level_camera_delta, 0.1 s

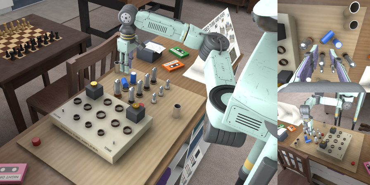R -28 640 990, 0 100 0, 53 0 85, 32. Base. Camera 785, 2 62 78, 100 -4 0

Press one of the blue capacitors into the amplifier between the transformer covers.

R514508525500456500503 B500500500
